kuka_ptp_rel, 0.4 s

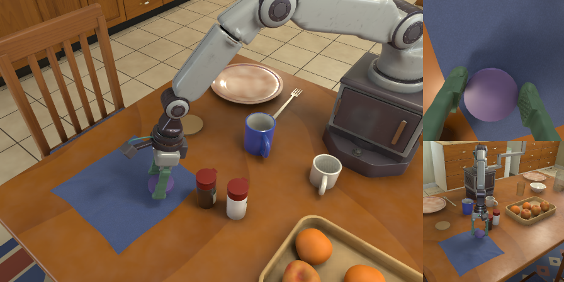R joints 34 70 70 -1 25 4, 472 -322 801, 21 -15 -97, -60 -80 0, 58. Camera 782 90 1395, -57 -46 -68, -63 78 0

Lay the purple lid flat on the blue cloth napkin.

PTP_REL {A1 2.52, A2 4.13, A3 -3.26, A4 0.06, A5 -1.05, A6 -1.99}
GRIP(53.9)
